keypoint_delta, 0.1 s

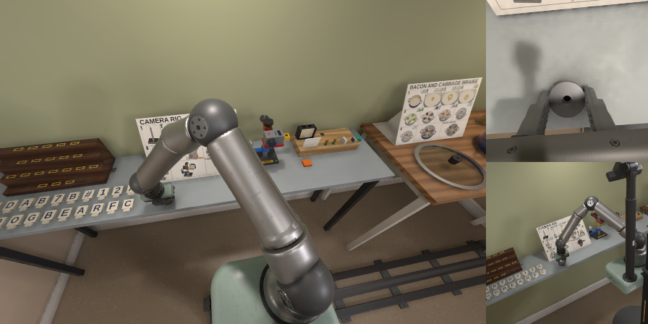R -329 698 379, -4 97 25, 99 0 17, 41. Base. Camera 721, 0 76 64, 100 0 0

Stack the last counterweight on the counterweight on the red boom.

R509472506510500502490500498
